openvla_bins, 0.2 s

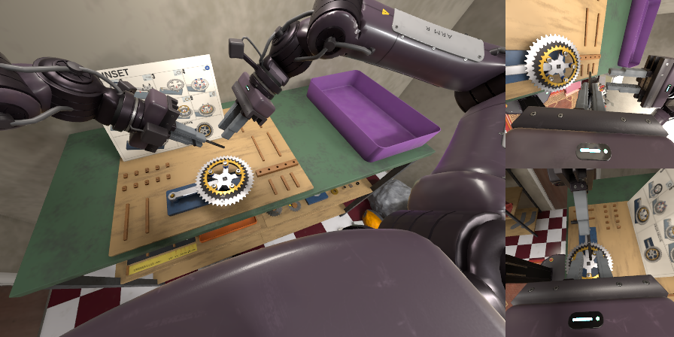R -65 -94 406, -67 59 45, -33 -78 53, 24. L -127 -67 393, 67 21 72, 67 -59 -45, 5. Base. Camera 1389, 0 -56 -83

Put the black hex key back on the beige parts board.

125 130 130 128 128 128 55 128 128 128 128 128 128 0 128 128 128
